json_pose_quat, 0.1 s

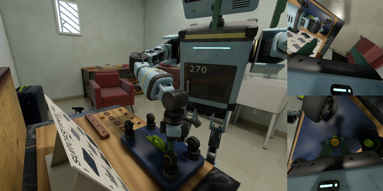R 496 -29 74, 0 0 -100, 87 49 0, 31. L 485 117 513, 0 0 -100, 0 100 0, 110. Base. Camera 927 125 439, -79 -53 -31, -56 83 3
{"right": {"position": [0.496, -0.029, 0.074], "rotation": [0.000, 0.503, 0.864, -0.001], "gripper": 0.031}, "left": {"position": [0.485, 0.117, 0.513], "rotation": [0.001, -0.001, 1.000, -0.001], "gripper": 0.110}, "base": [0.000, 0.000, 0.000]}

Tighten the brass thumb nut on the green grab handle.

{"right": {"rotation": [0.000, 0.501, 0.865, -0.001]}, "left": {"position": [0.484, 0.117, 0.513]}}
